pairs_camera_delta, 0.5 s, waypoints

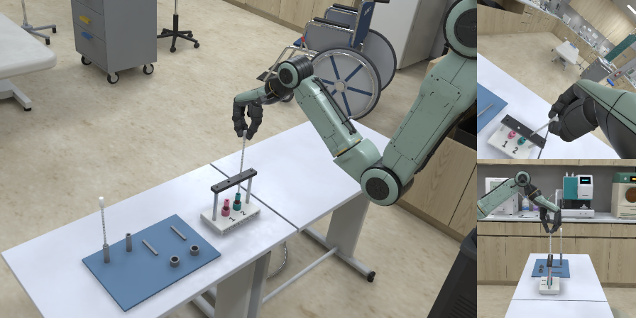R 22 -77 1375, -9 83 56, -67 -47 58, 2, tips 19 44 149, 31 67 150, 8 63 149, -14 46 74. Camera 1742, 9 -82 -56

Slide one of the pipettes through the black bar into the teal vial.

position x=-4 y=+40 z=+27 grip=-2 thumb thumb_x=+1 thumb_y=+6 thumb_z=-2 index index_x=-1 index_y=-5 index_z=-1 middle middle_x=+0 middle_y=-2 middle_z=-1 ring ring_x=+0 ring_y=+1 ring_z=+0
